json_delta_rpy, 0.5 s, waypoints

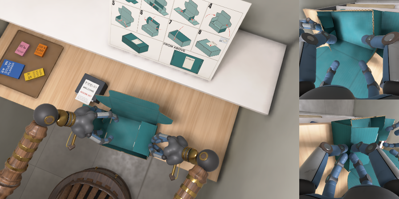R 606 -271 89, -2 72 -69, 65 54 54, 13, tips 0 -18 179, 20 2 180, -2 15 177, -18 0 179. L 600 -41 141, 16 -61 -77, -66 52 -55, 92, tips 0 56 179, 56 0 179, 0 -56 179, -55 0 179. Base. Camera 573 -261 1134, 21 8 -97, 35 -94 0

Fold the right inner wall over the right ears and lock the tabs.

{"right": {"position": {"x": -1.8, "y": 4.7, "z": -13.2}, "rotation": {"roll": -1.5, "pitch": -0.5, "yaw": -0.1}, "grip": 0.09, "thumb": {"thumb_x": 0.0, "thumb_y": 0.1, "thumb_z": 0.1}, "index": {"index_x": -6.2, "index_y": -23.2, "index_z": -3.2}, "middle": {"middle_x": 1.4, "middle_y": 3.7, "middle_z": 1.7}, "ring": {"ring_x": -0.2, "ring_y": -0.2, "ring_z": 0.2}}, "left": {"position": {"x": 2.9, "y": 4.4, "z": -2.7}, "rotation": {"roll": -19.1, "pitch": 6.5, "yaw": -3.1}, "thumb": {"thumb_x": 0.0, "thumb_y": 0.1, "thumb_z": 0.0}, "index": {"index_x": -0.2, "index_y": 0.1, "index_z": 0.7}, "ring": {"ring_x": -0.5, "ring_y": -0.1, "ring_z": 0.4}}, "base": {"forward": -0.1, "left": 0.1, "turn_left": 0.0}}
